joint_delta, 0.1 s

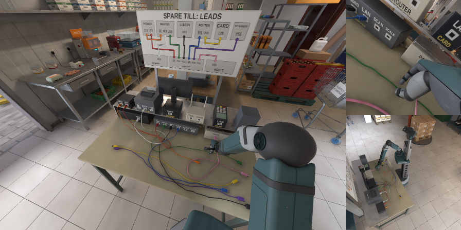R joints -24 35 120 -10 10, 522 228 28, -8 8 -99, 96 27 -5, 5, tips 15 32 124, 16 61 125, 6 44 74. Torso joints 657. Base. Head 32 42. Camera 11 218 766, 63 40 -67, 54 -84 0

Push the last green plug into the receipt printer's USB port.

R500517497486500495t500502499i500497499m500499500 B500500500
